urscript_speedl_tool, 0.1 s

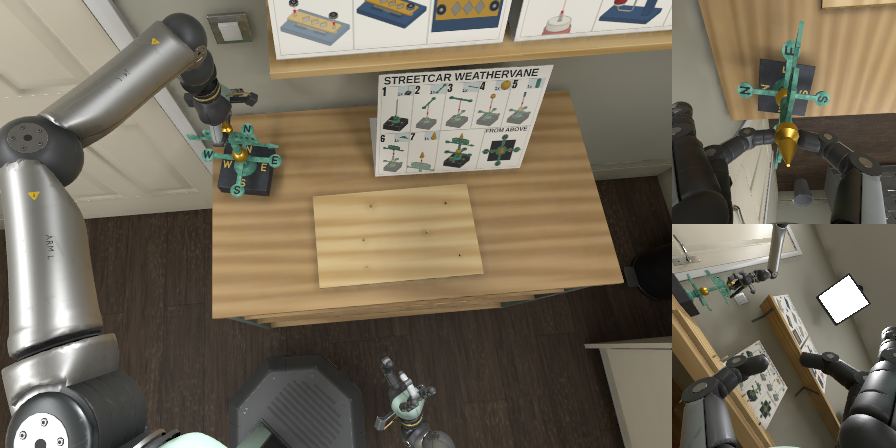R 131 1011 -43, -29 -62 73, 45 -76 -47, 32, tips 0 -26 129, 23 102 129, 0 24 131, -23 103 129. L -262 859 492, 1 100 -1, -4 -1 -100, 19, tips 0 22 129, 23 -99 132, 0 -15 131, -23 -99 132. Base. Camera 1960, -1 96 29, 100 1 0

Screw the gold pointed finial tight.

speedl(in_tool([0.000, 0.000, 0.000, 0.00, 0.00, 0.00]), a=5) # right
rq_move(190) # right
set_thumb([0.000, 0.000, 0.000]) # right
set_index([0.000, 0.000, 0.000]) # right
set_middle([0.000, 0.000, 0.000]) # right
set_ring([0.000, 0.000, 0.000]) # right
speedl(in_tool([0.001, -0.001, 0.006, 0.01, -0.02, 1.96]), a=5) # left
rq_move(246) # left
set_thumb([0.000, 0.000, 0.000]) # left
set_index([0.000, 0.016, 0.016]) # left
set_middle([0.000, 0.000, 0.000]) # left
set_ring([0.000, 0.015, 0.016]) # left
set_base([0.000, 0.000, 0.00])
